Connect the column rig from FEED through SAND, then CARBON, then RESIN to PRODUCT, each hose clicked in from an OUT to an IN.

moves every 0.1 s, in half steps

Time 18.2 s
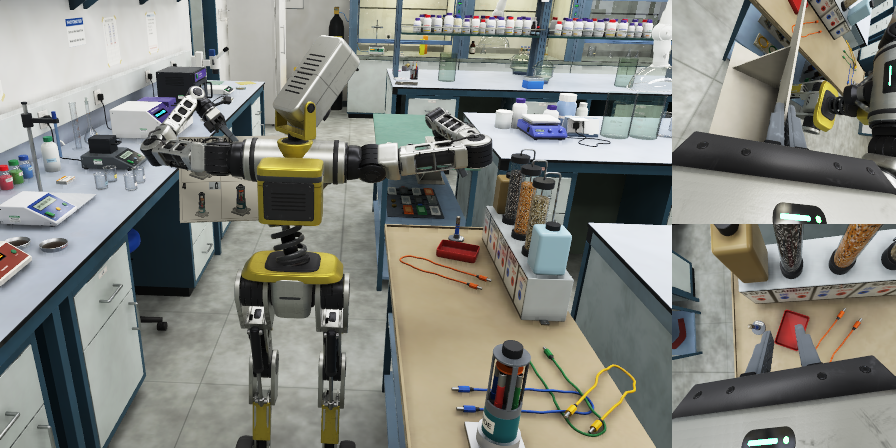C523 R609651709549587506513500401031e600611636 L413635737569567472511452413003e356631691

R488514480499508502500
R473530457496516502500
R465554435493522502500
R463576421490528502500
R467592414486532501500
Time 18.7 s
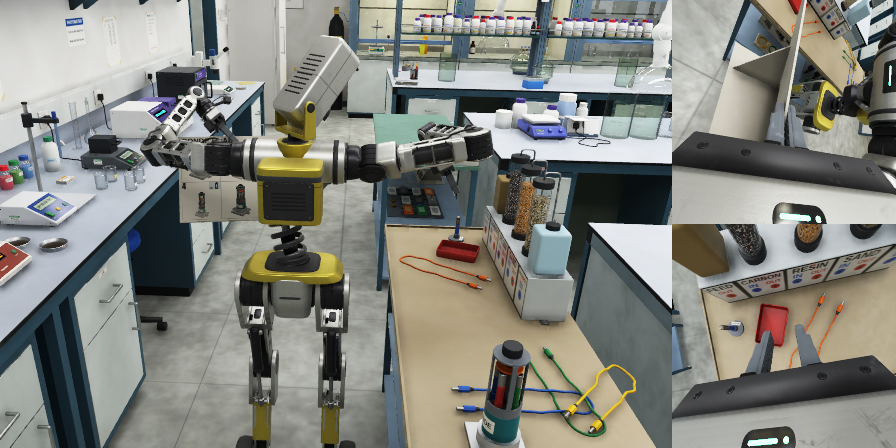C523 R601665694548587492494494400031e598605631 L412635737569567472511452413003e356631691

R471598412484534500500
R476600411488536498500
R482600414491540495500
R490604417495544491500
R496608425500546487500
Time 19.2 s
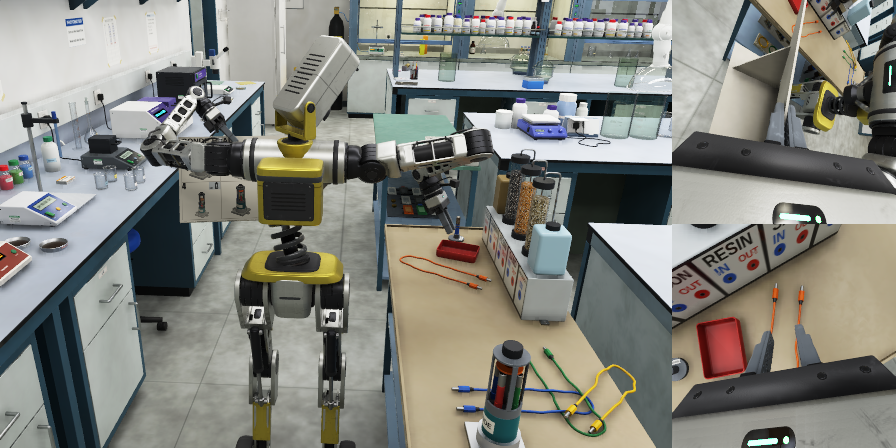C523 R597690673545584470463487408031e599606634 L412635737569567472511452413003e356631691

R503606436507542485500
R507596447511536486500
R509574464512524489500
R510550478509514492500
R506524489505506497500
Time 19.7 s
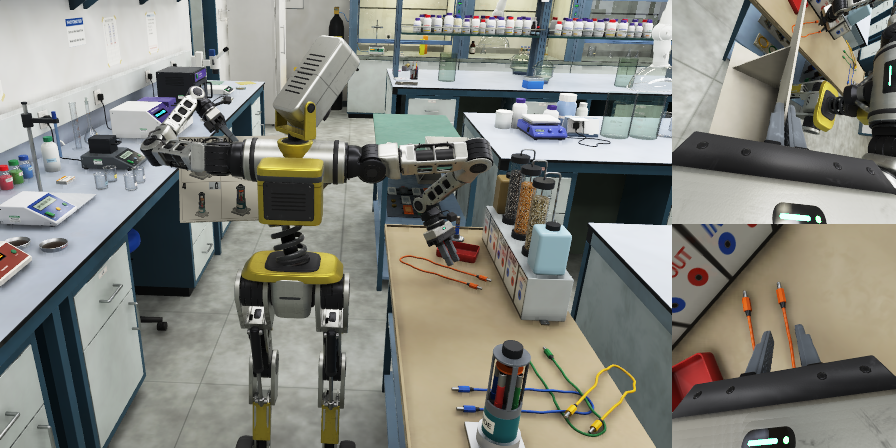C523 R599713660545582464437500422031e601615638 L413635737569567472511452413003e356631691

hold
R500500500
hold
R504502498
R520510485
R538520469
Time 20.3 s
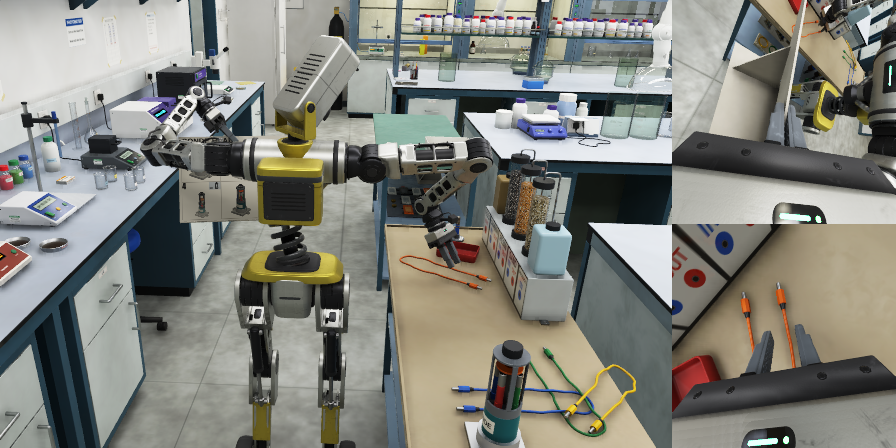C523 R600714659545582464437500422031e601615638 L412635737569567472511452413003e356631691

R550530458
R551536456502498501500
R543536466
R530534475
R518532484
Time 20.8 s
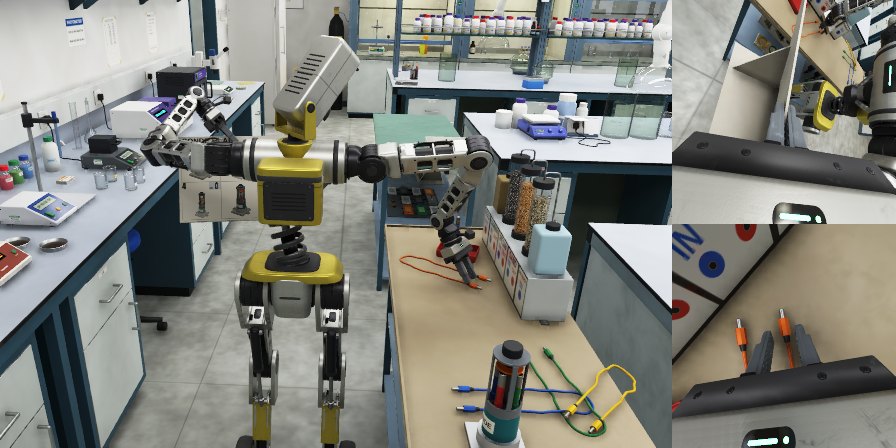C523 R612723650545582465438500422031e600614638 L412635737569567472511452413003e356631691

R512526489
R505516497
R501506498500500500469
hold
hold
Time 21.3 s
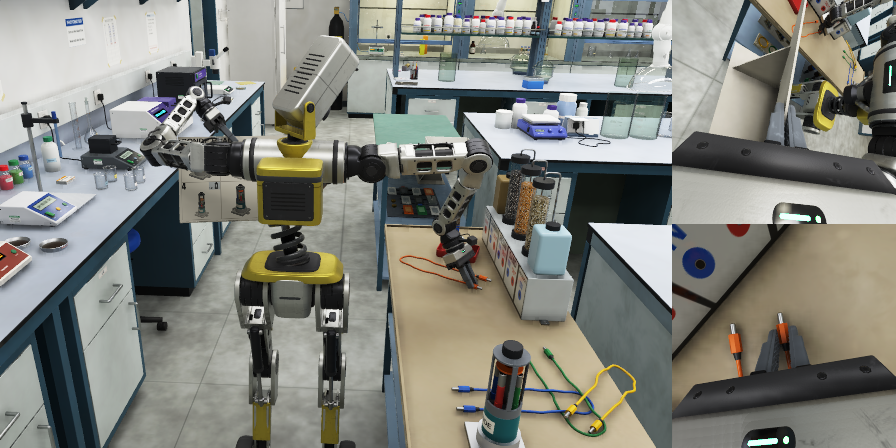C523 R613726648545582465438500422014e601616639 L412635737569567472511452413003e356631691

hold
hold
hold
R502480501502496501500
R502454501504490498500
R504434501509474495500
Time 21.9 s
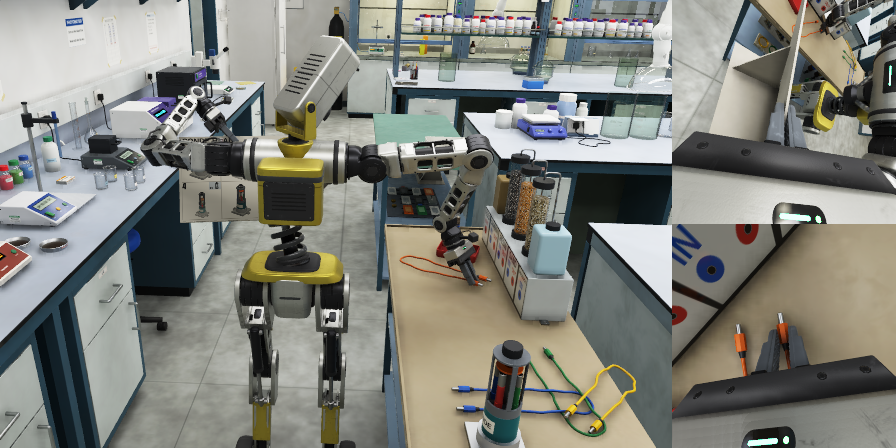C523 R614722648546583467441501420014e600611638 L413635737569567472511452413003e356631691

R510430500513460490500e479418478
R523440500513452490500e476426476
R533460504513448493500
R544486502510448498500
R547506502507454501500
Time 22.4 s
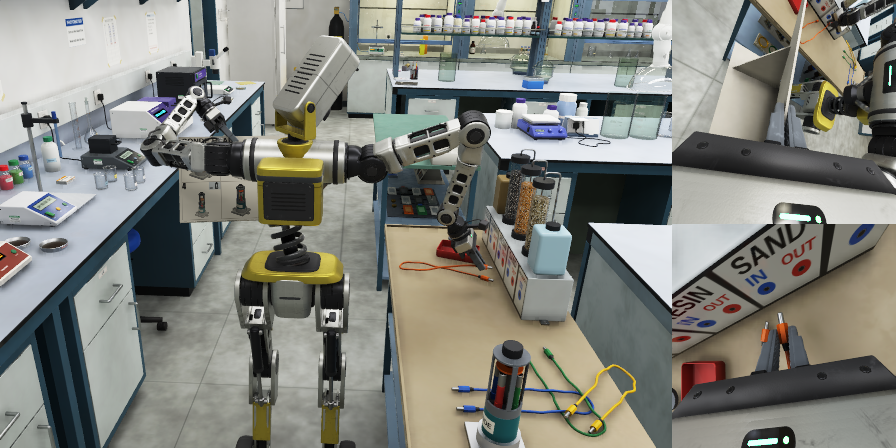C523 R621709649558581500480514403014e595595633 L412635737569567472511452413003e356631691

R540520499506468499500
R525526497504482501500
R513518500503492500500
hold
hold
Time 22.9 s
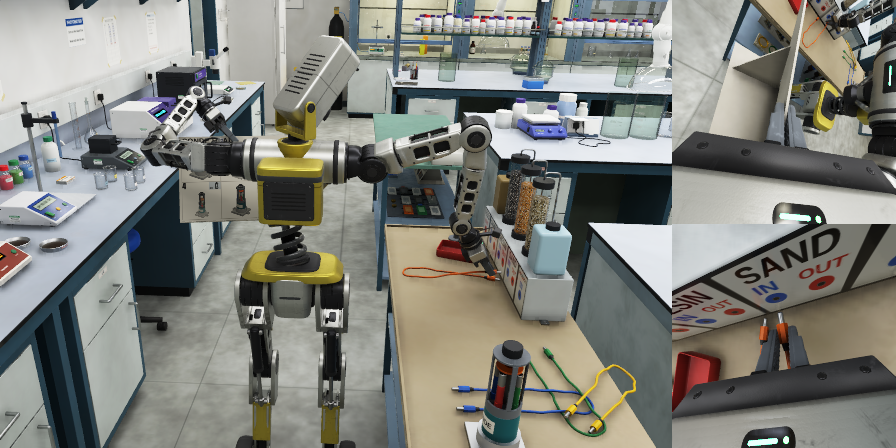C523 R627714648557581512496517402014e596598631 L413635737569567472511452413003e356631691

hold
R511500499
R521498499
R521498499
R517498498
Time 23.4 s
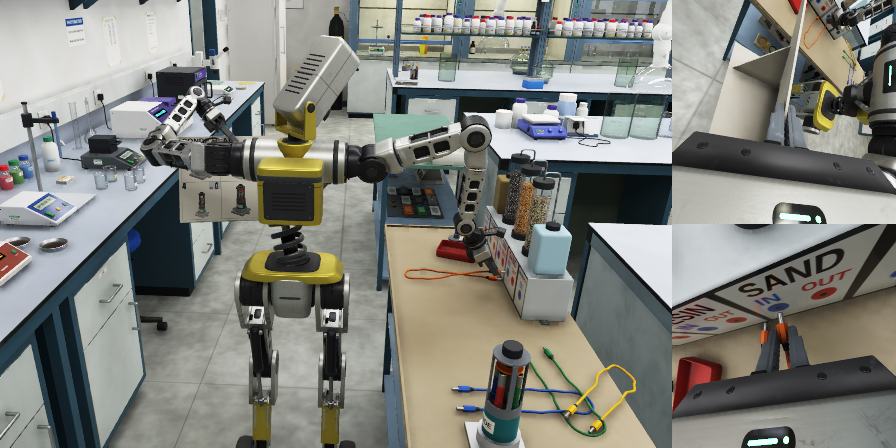C523 R630713648557581512496517402014e596597631 L413635737569567472511452413003e356631691

R513500500
R513500500
R513500500
R513500500
R517500498
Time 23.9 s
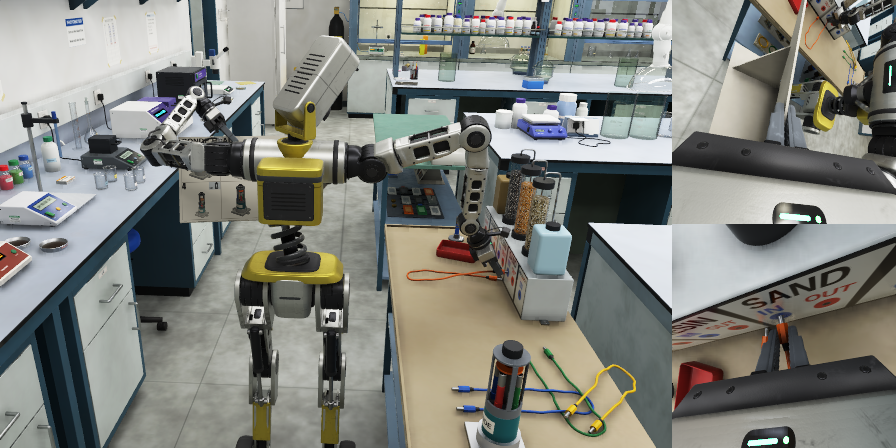C523 R633713648557581512496517402014e596598631 L412635737569567472511452413003e356631691

R523500498
R525500497
R523500498
R527500499
R528500497
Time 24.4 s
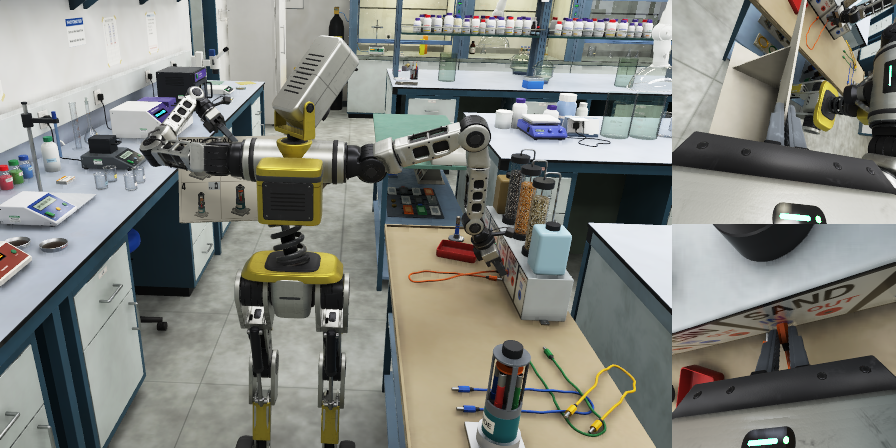C523 R636713648556582512496517402014e596598631 L412635737569567472511452413003e356631691

R523502498
R520500498
R511500499
R501500498
R497500497
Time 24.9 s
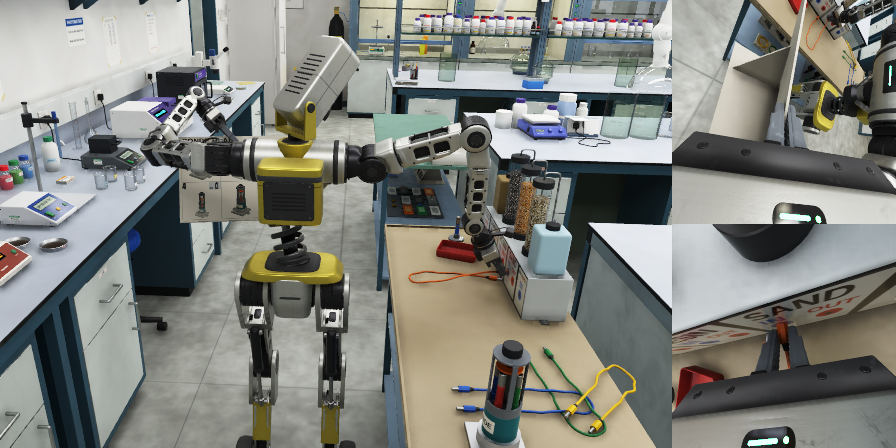C523 R636713648557581512496518402014e596598631 L413635737569567472511452413003e356631691

R493500499
hold
hold
R496500499500500500513
R497496500500500500515
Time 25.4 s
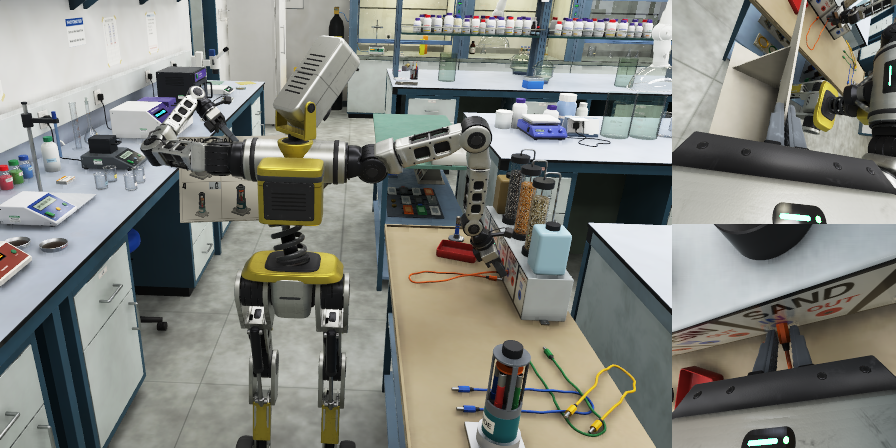C523 R636713648558581512496518402019e596598631 L413635737569567472511452413003e356631691

R485482503499502502500
R468468510494506501503
R445466533490514500500
R432476556486520499500
R431508563483522502500
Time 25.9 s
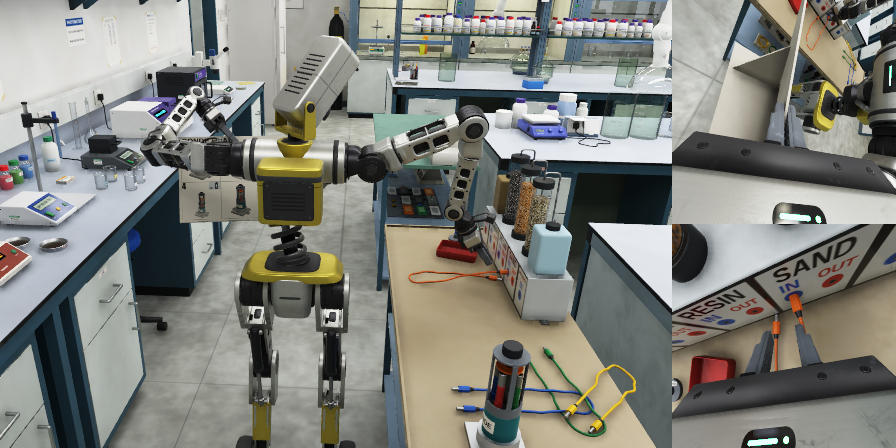C523 R623707657559581499486509402032e594592637 L412635737569567472511452413003e356631691

R439536556482520506500
R455538543486516504500
R468526530492510504500
R483512515496504502500
hold
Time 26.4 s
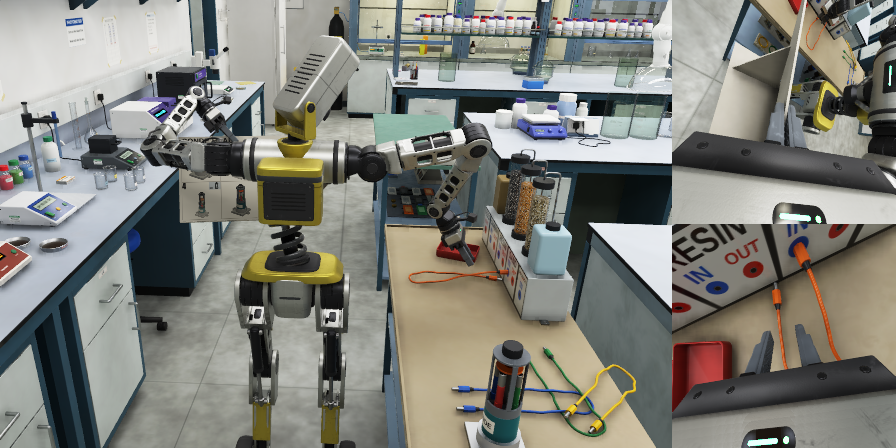C523 R614714665555582486475499403032e599605641 L412635737569567472511452413003e356631691

hold
hold
hold
R525510497501504498500
R551520495501508498500
R564528490500508497500
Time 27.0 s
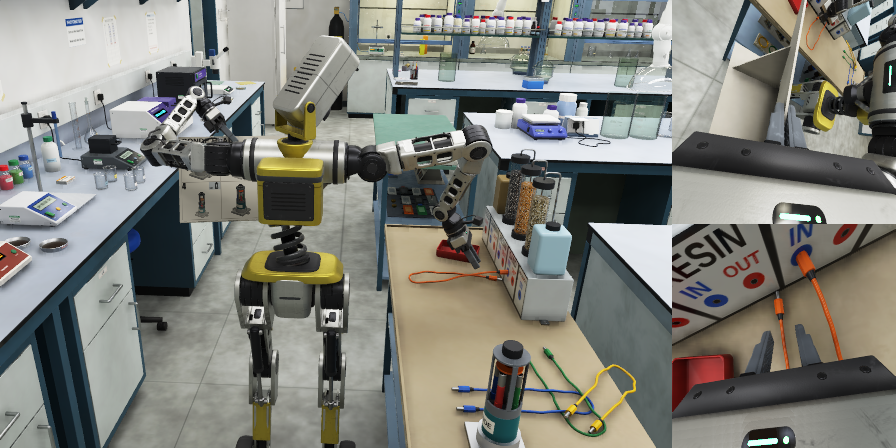C523 R621716665556582484472500404032e599607641 L413635737569567472511452413003e356631691

R564532490500508497500
R552534490
R538534492500504500500
R525530495
R515524497
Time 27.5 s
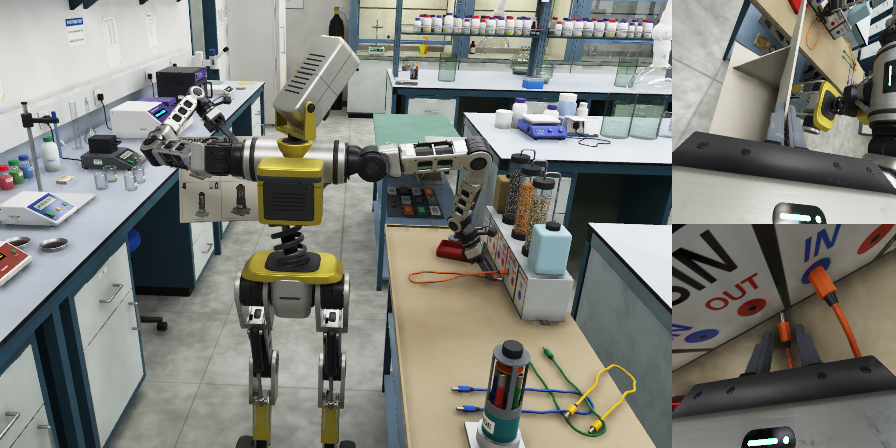C523 R632725663555581481468500405032e601615641 L413635737569567472511452413003e356631691

R507514498
R503504500500500500468
R500500500
hold
hold
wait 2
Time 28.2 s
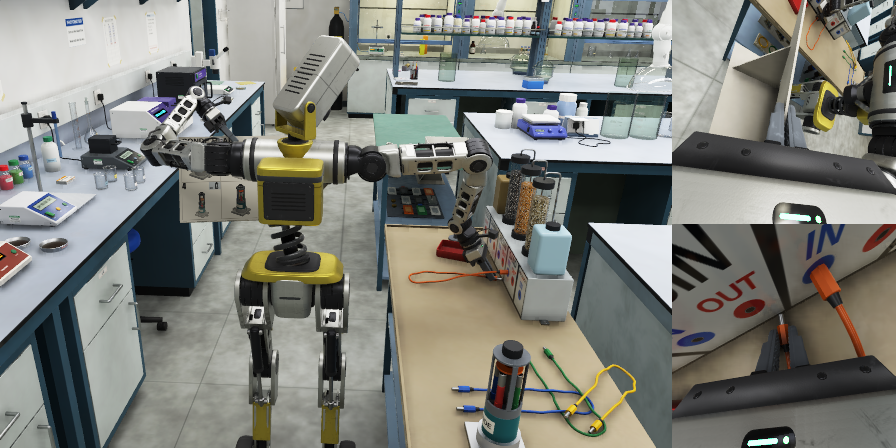C523 R633726662555581481468500405014e601616641 L413635737569567472511452413003e356631691

R495478506504498498500
R490454515507494498500
R487432536513490497500
R486420558520488498500
R488418578525486497500
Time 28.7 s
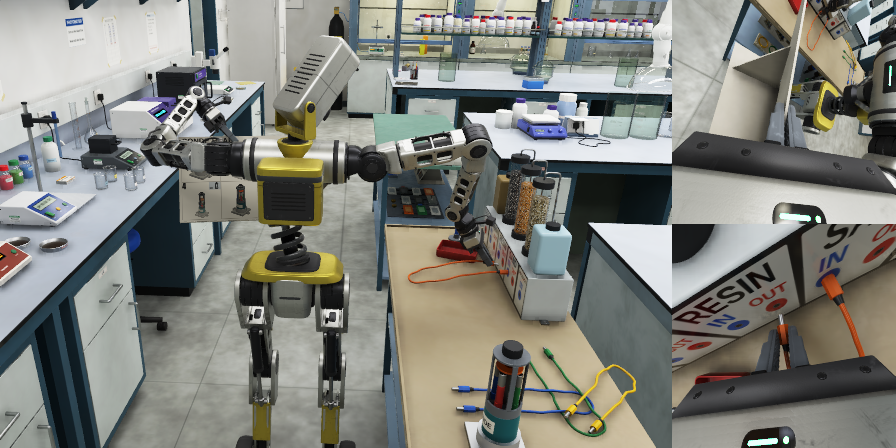C523 R630713670558581493474510404014e598604641 L413635737569567472511452413003e356631691

R490424592531484497500e484454482
R494430603534482496500e489472478
R499436610537482496500
R503444613538484495500
R505456617538484495500
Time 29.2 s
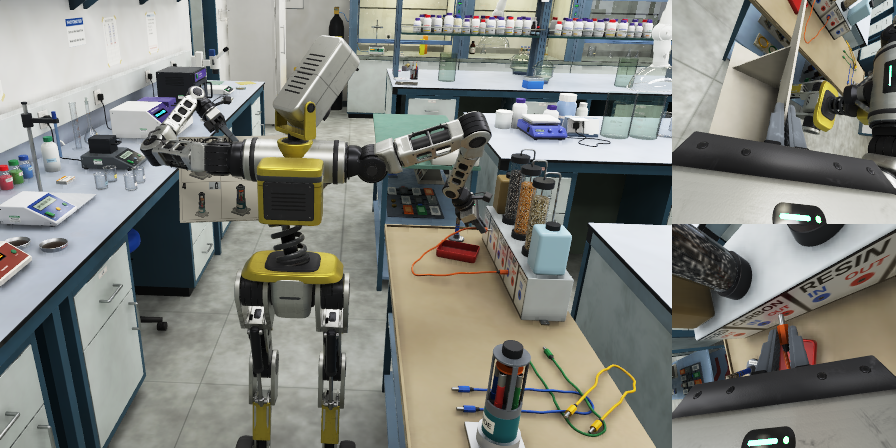C523 R629695697559576527490540409014e596597637 L412635737569567472511452413003e356631691

R507476622535484495500
R506502620529488495500
R503536608518496497500
R501564591507502498500
R499580568500504497500
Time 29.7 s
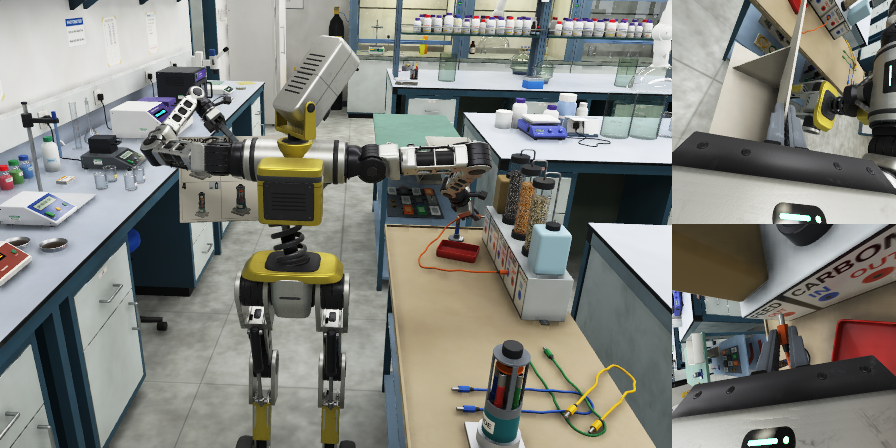C523 R630698727559566546498558419014e601622642 L412635737569567472511452413003e356631691

R498580550
R499564530498500499500
R499546514
R499526504
hold
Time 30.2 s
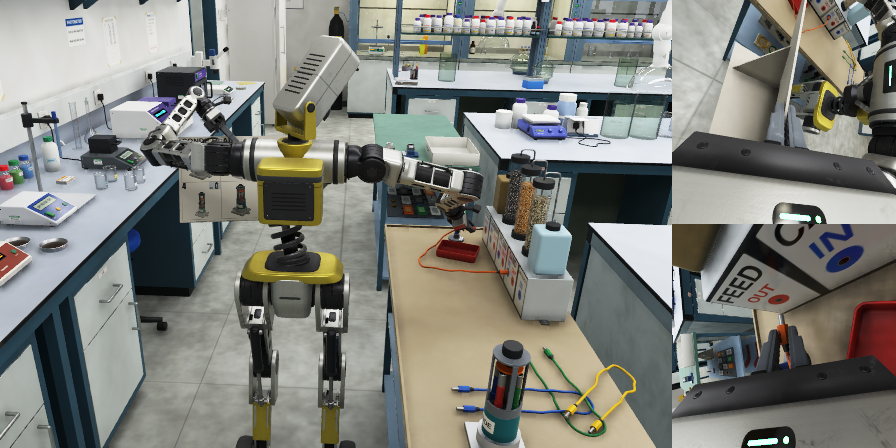C523 R630713735560566545498558418014e599641647 L413635737569567472511452413003e356631691

hold
hold
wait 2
R511502499499502502500
R521502499
R523500500
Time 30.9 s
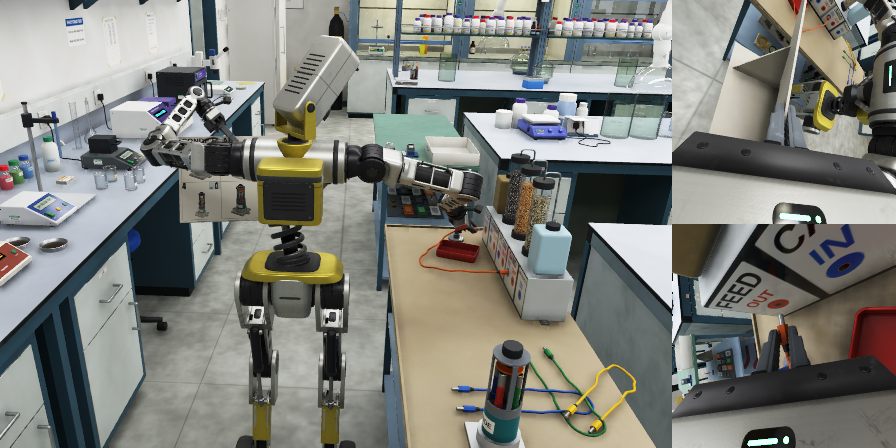C523 R633713735560567544497557418014e599642647 L412635737569567472511452413003e356631691

R517500498
R514500499
R511500499
R513500500
R514500499
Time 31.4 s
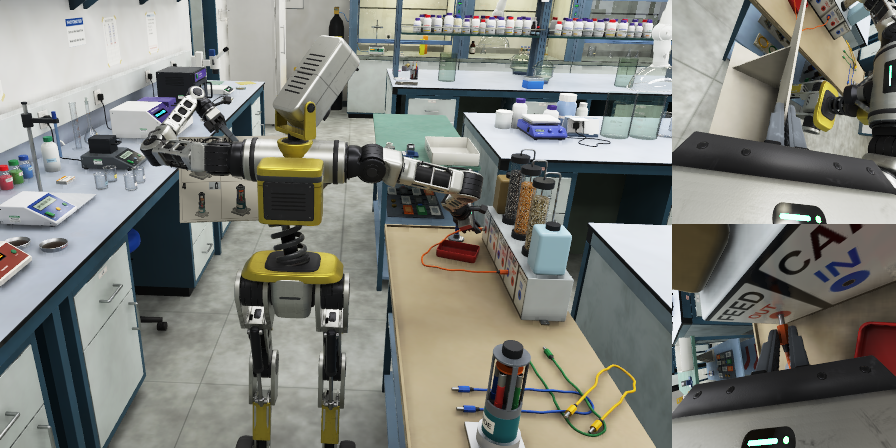C523 R636713735560567544497557418014e599641648 L412635737569567472511452413003e356631691

R520500498
R524502499
R526502500
R524502499
R527502499
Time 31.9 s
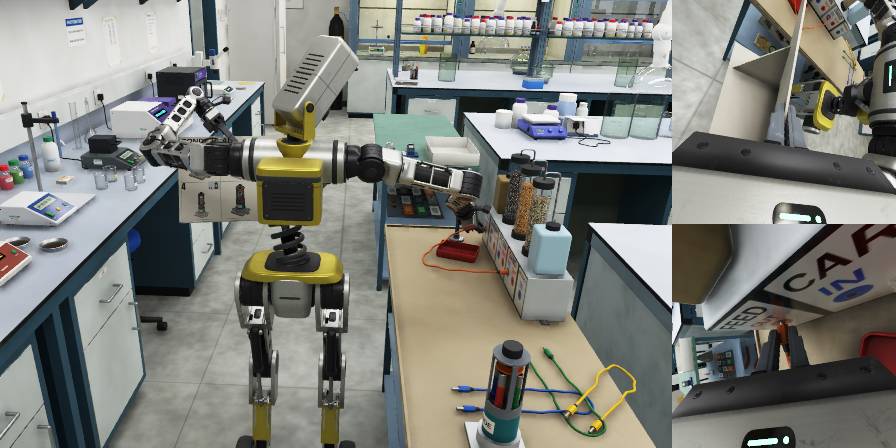C523 R638713735559567545497557418014e599641648 L412635737569567472511452413003e356631691

R528502500
hold
hold
R511500499
R503500500
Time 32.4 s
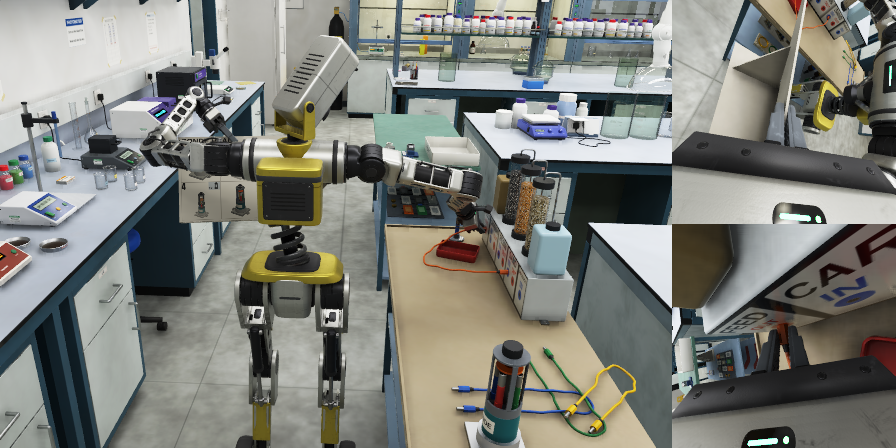C523 R640713735559567545497557418014e599641648 L412635737569567472511452413003e356631691

R497500500
R494500501
R493500499
hold
hold
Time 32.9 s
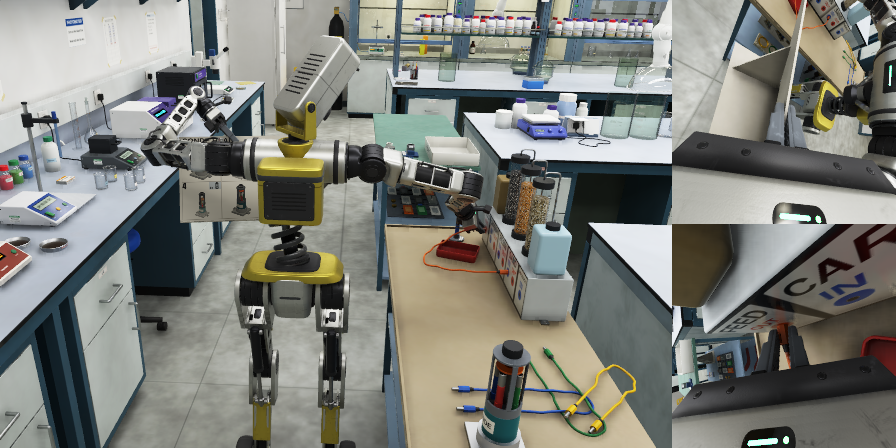C523 R640713735560566544497557418014e599641648 L413635737569567471511452413003e356631691

R497500500500500500513
R498498496499502502517
R491484482493508505500
R479466465490514510504
R471444443480524512500
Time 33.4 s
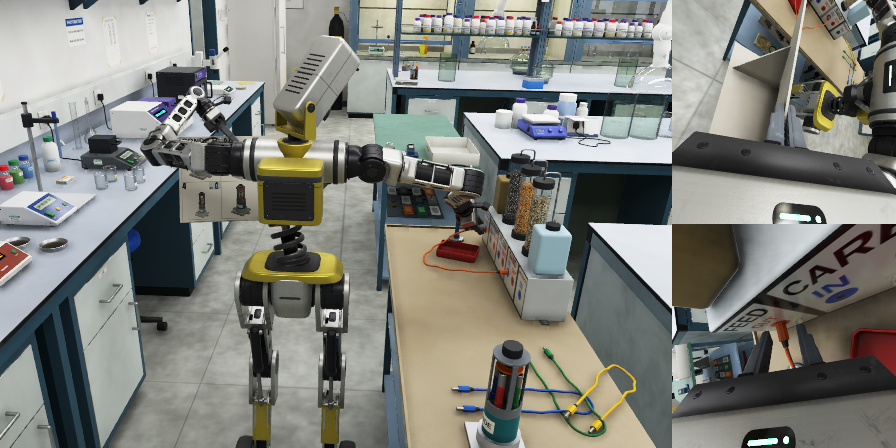C523 R638711732560569540492555417035e600637646 L413635737569567472511452413003e356631691

R468430422472534513504
R463422409466540514500
R463420403466544514500
R461420399470548512500
R459418398473552511500
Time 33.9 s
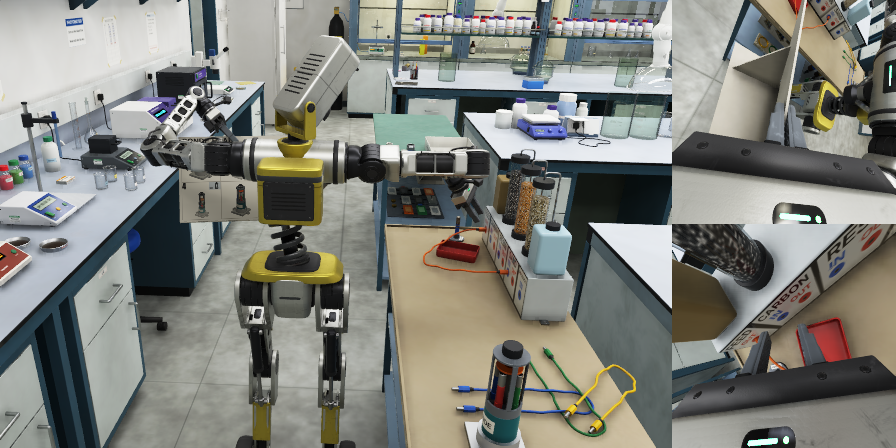C523 R627689708557582496454528416039e601621642 L413635737569567472511452413003e356631691

R459420398479552514500
R459424398485552516500e491436464
R459426395491552518500e482422449
R459430392495550519500e473420437
R460432393499546520500
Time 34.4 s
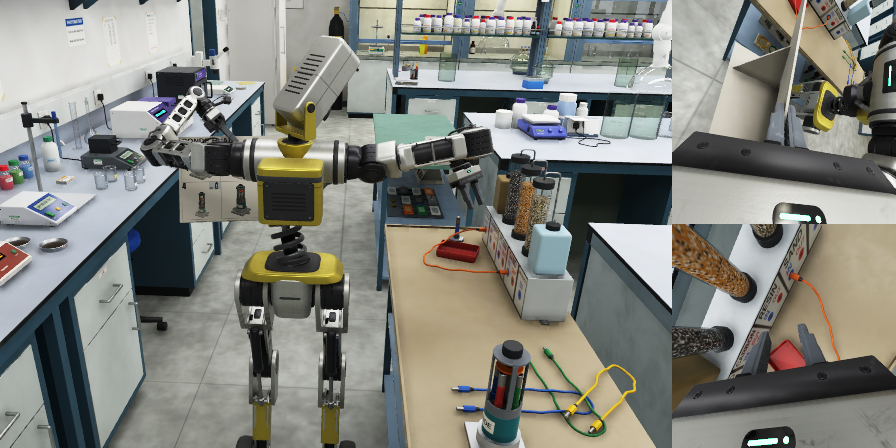C523 R616669680535586464418509443039e597602630 L413635737569567472511452413003e356631691

R463434396502540520500
R468438402502534517500
R472446413503528513500
R479458434502518507500
R486470457502510501500
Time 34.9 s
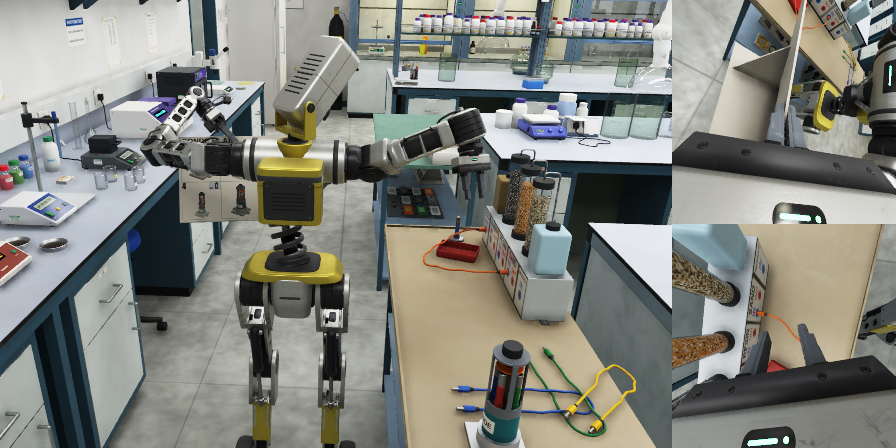C523 R608654657514590459405500468039e584588611 L412635737569567472511452413003e356631691

R494484479
R498496493500502500500
hold
hold
B499500500
B495500500
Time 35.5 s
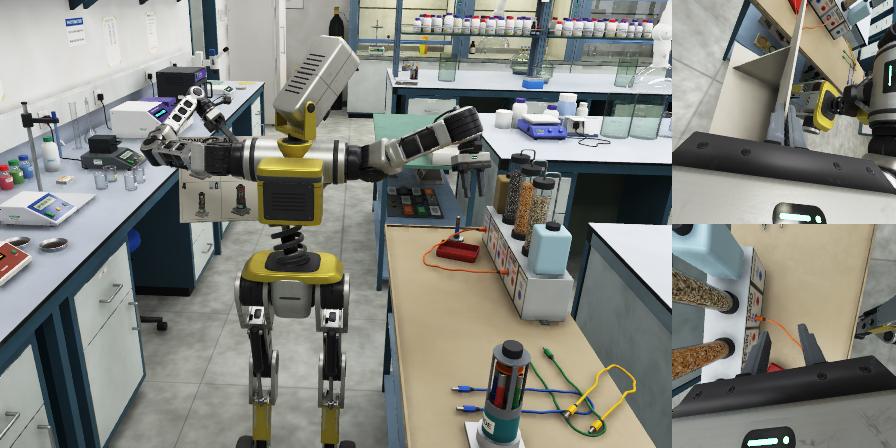C523 R607652654513591460405500470039e582587608 L413635737569567472511452413003e356631691

B488500500
B479500500
B470500501
B462500501
B455500501
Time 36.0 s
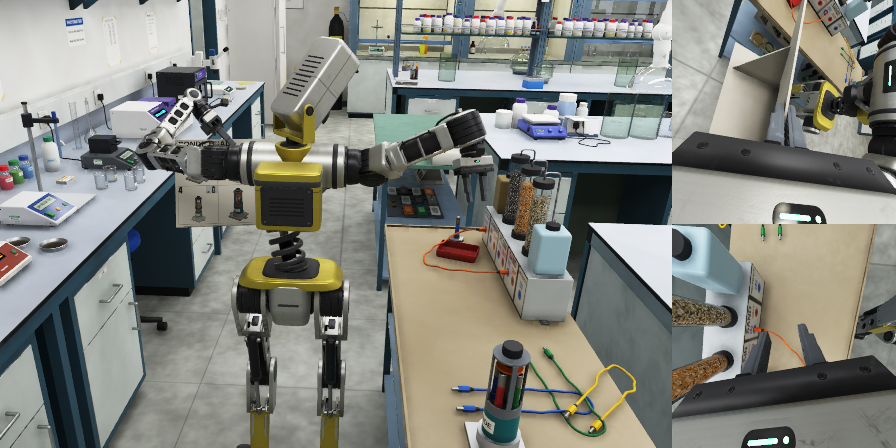C523 R607652644513590459405500469039e582587596 L412635727569567472511452413003e355631678

B449500501
B443500501
B438500501
B434500501
B432500502
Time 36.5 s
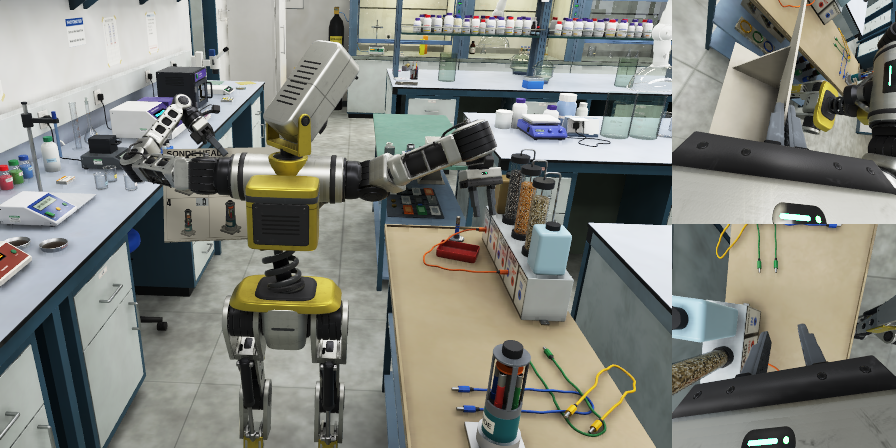C523 R606652615513590459405500469039e580587565 L410635697569567472511452413003e354631646

B430500502
B429500501
B429500501
B431500501
B434500501
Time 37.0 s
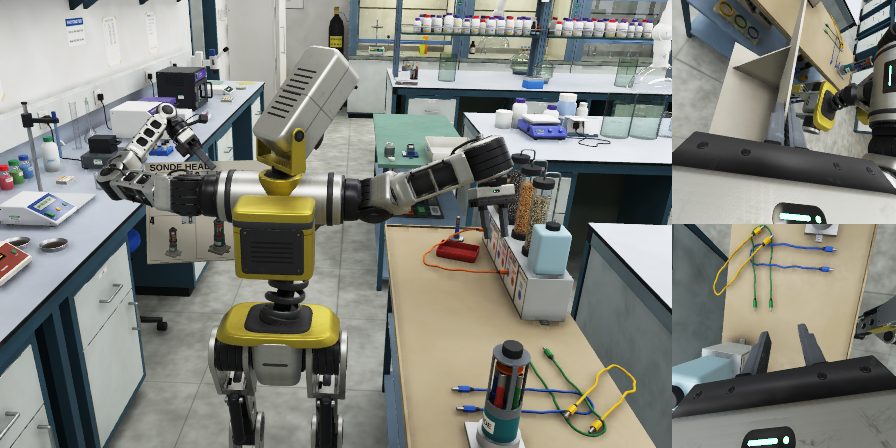C523 R604652573513591460405500469039e579587527 L408635654569567472512452413003e352631608

B438500501
B443499502
B449499501
R502500501 B455500501
B462501501
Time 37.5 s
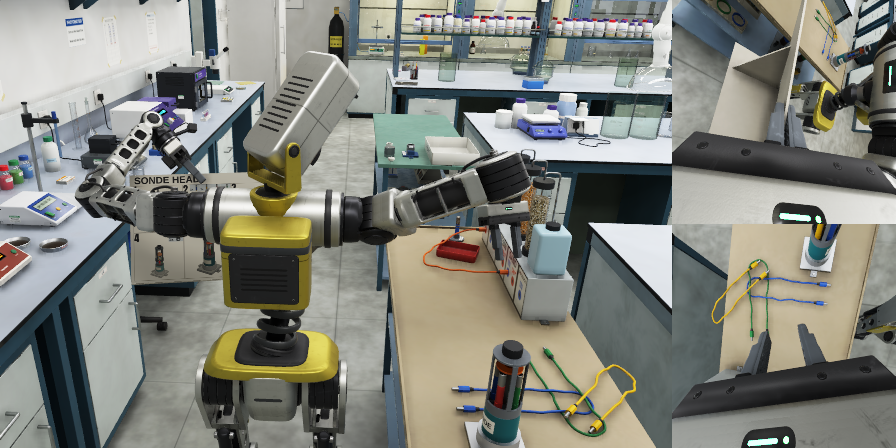C523 R603652544513591460405500468039e579587498 L407635624569567473512452413003e351631577

B469500501
B478500500
B487500500
hold
hold
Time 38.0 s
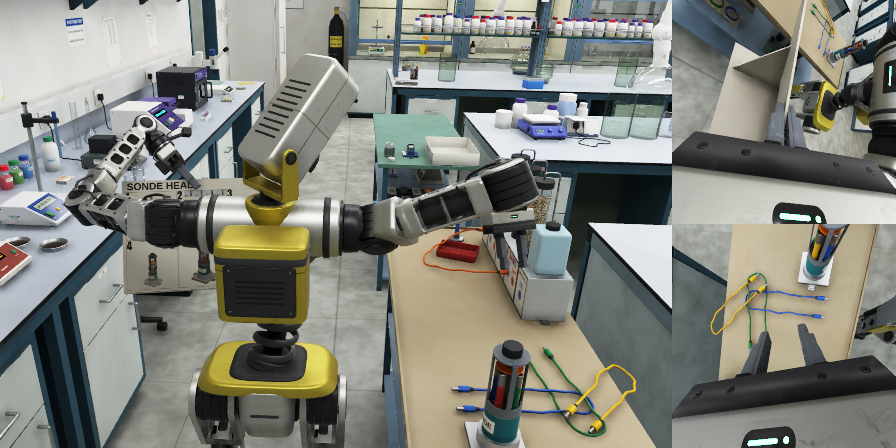C523 R603652534514591460405500468039e578587488 L407635614569567473512452413003e351631567

hold
hold
hold
L500500500
R500510500e500510500 L500508500e500508500
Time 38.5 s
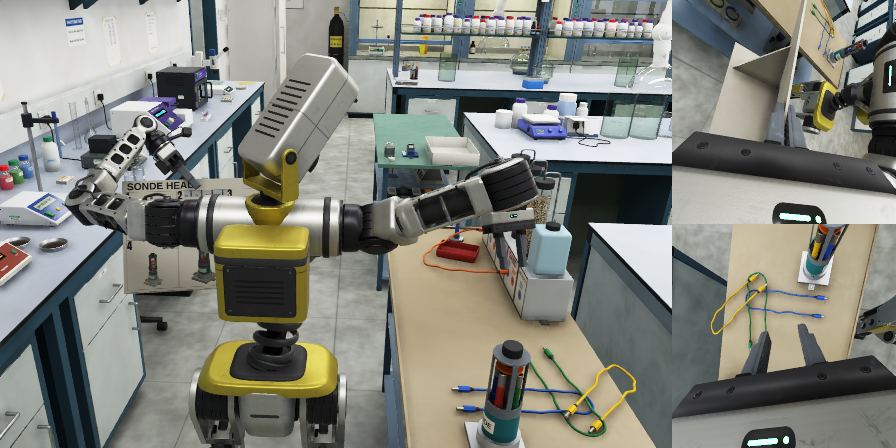C523 R603652534514591460405500468039e578587488 L407635614569567473512452413003e351631567

R500524500e500524500 L500522500e500524500
R500538500e500538500 L500536500e500538500
R500548500e502544501 L500546500e500546500
R500554500e502546501 L500552500e500548497
R500552500e502544501 L500550500e498546499
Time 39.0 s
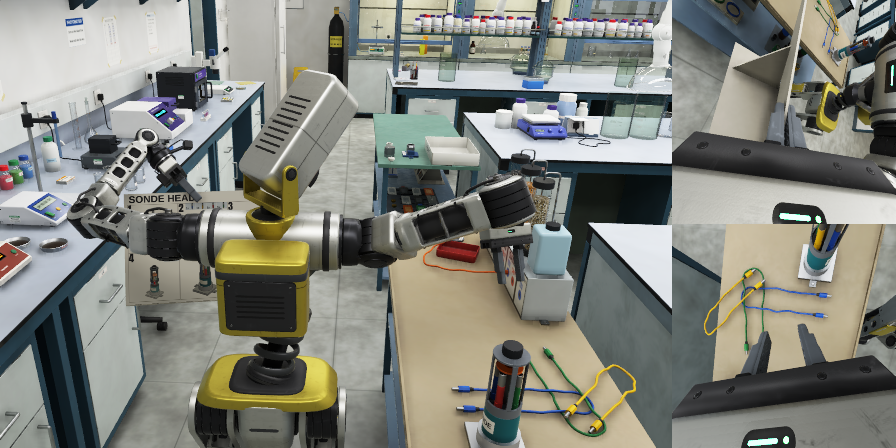C523 R603663534514591460405500468039e578596488 L407646614569567473512452413003e351640567

R500544500e500542500 L500542500e500542500
R500540500e500542500 L500538500e500542500
R501540498e500542500 L498538499e500542500
R501538498e498542499 L500538500e500540500
R500540500e498542499 L500538500e502542501
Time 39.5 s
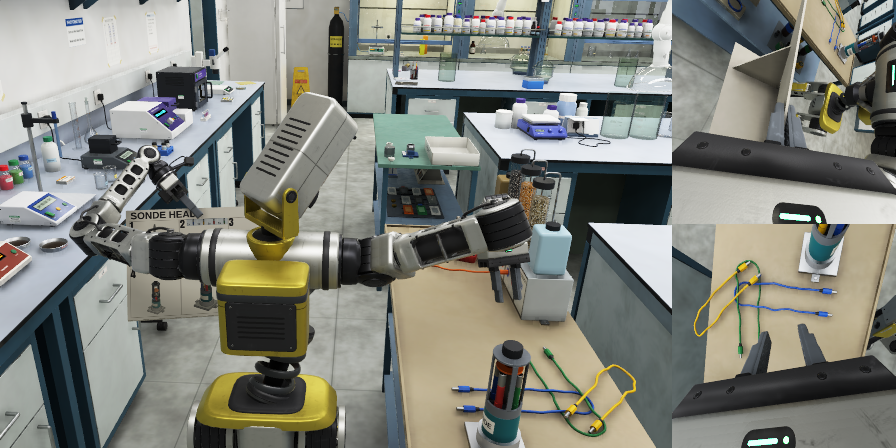C523 R603674534514590460405500468039e578608488 L406658614569567473512452413003e350652567

R500536500e498542499 L500534500e502542504
R500524500e498532499 L500522500e502532504
hold
hold
hold
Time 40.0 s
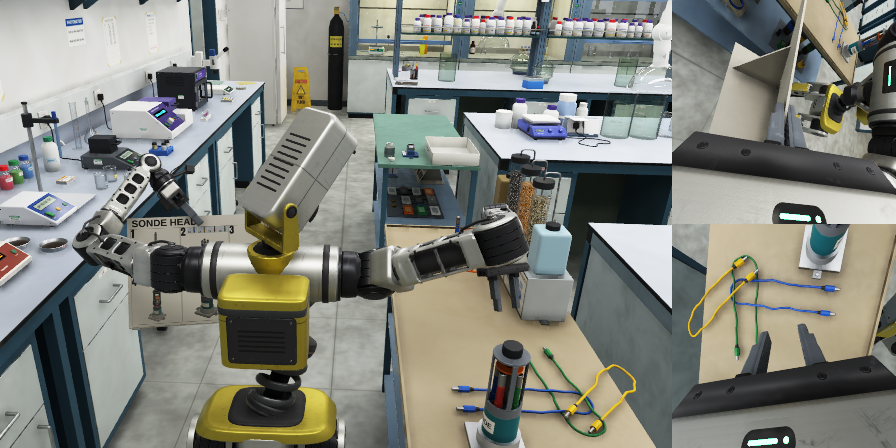C523 R603679534514591460405500468039e578614488 L406662614569567473512452413003e351658567

hold
hold
R514510486499504504500
R531520466495512509500
R548530449491526514500 L501500498
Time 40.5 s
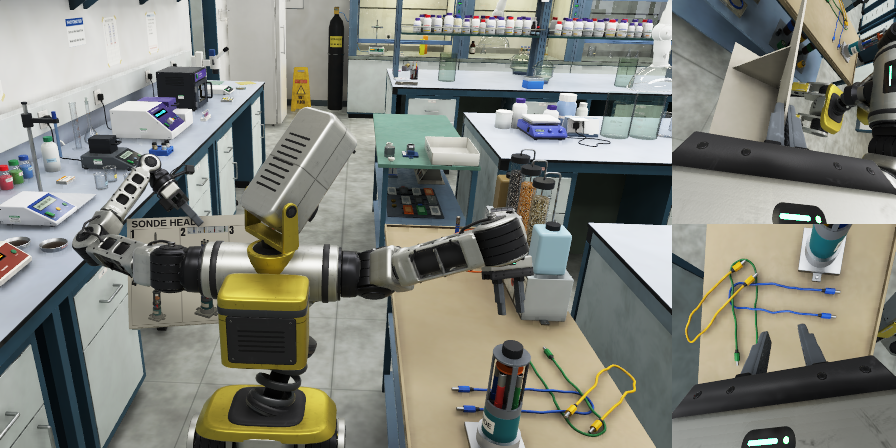C523 R606681531509590458404496472039e578615488 L406663614569567473512452413003e351658567

R558536437484538516500
R566540427480548515500
R570542426478554510500
R573544425481556505500
R572548427486556498500
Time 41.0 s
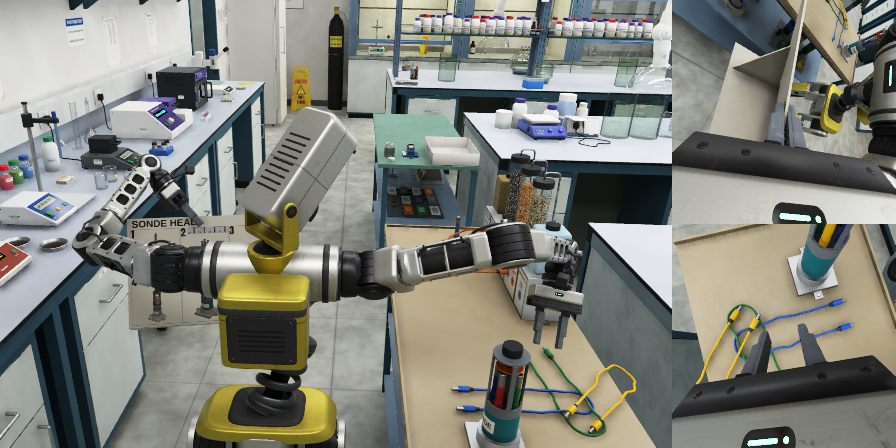C523 R621691514480583448402484512039e586621496 L407663614569567473512452413003e351658567

R572550427492554491500
R570552428497552485500
R565552435501548480500
R557548444504542480500
R546538460501532483500
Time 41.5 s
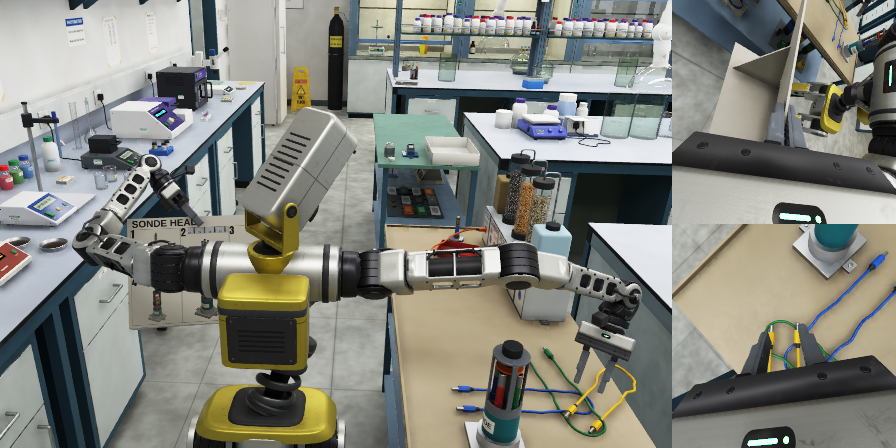C523 R641705494465585460420495560039e593636503 L407663614569567473512452413003e351658567

R534526479499520486500
R519514493499510492500
hold
hold
hold
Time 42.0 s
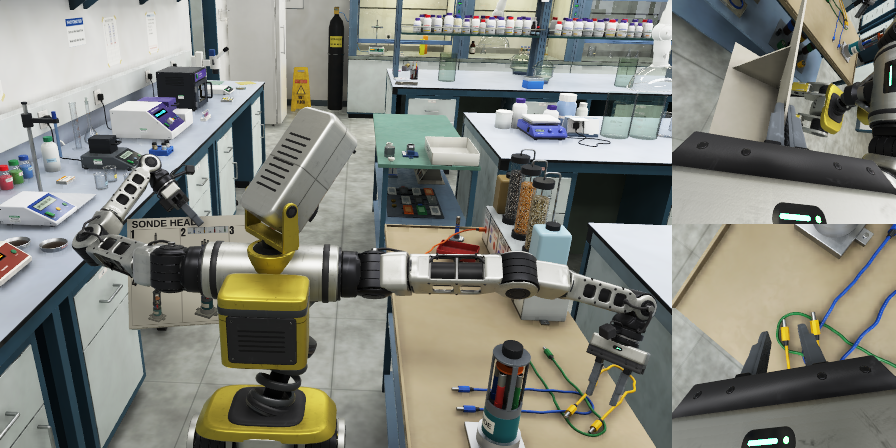C523 R645709492466587463426500568039e595642506 L407663614569567473512452413003e351658567

R503520500500504500488
R507540498501508498500
R508548499501508498500
R504544498501506498500
R501538498500504497500
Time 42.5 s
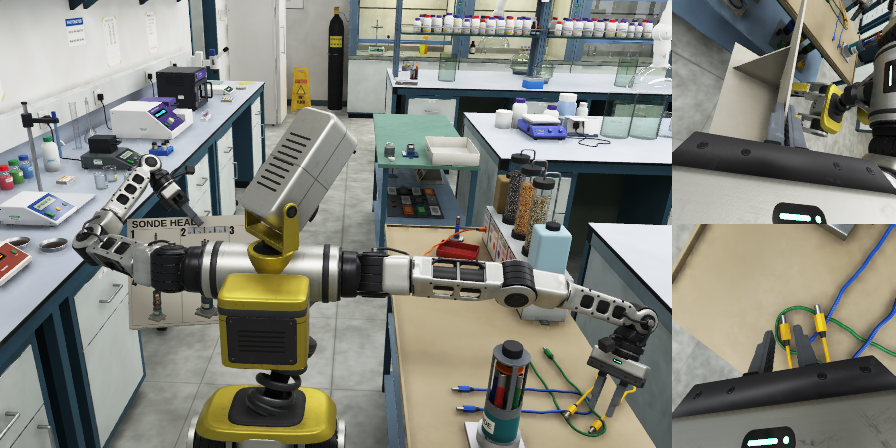C523 R646718491465587466430499571027e596650511 L407663614569567473512452413003e351658567

R501532496500502497500e503520521
R501528496e501514527
R498524496e502510520
R495518496
hold
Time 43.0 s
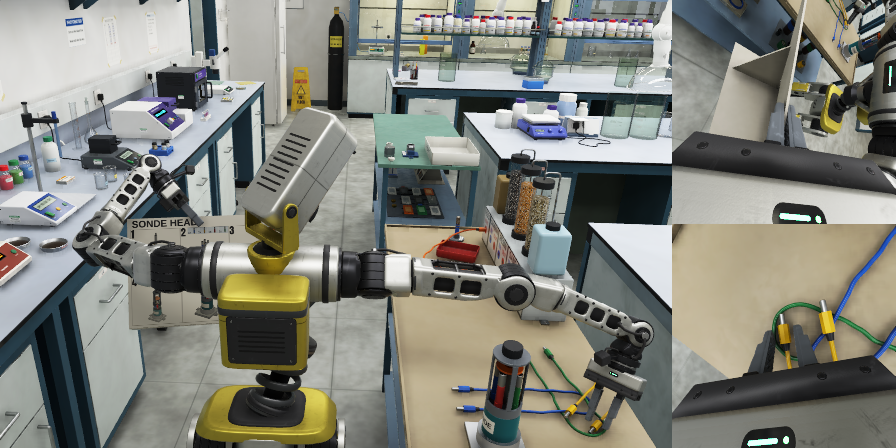C523 R646725490466588466431501572027e597654516 L407663614569567473512452413003e351658567

R500502500500500500473
hold
hold
hold
hold
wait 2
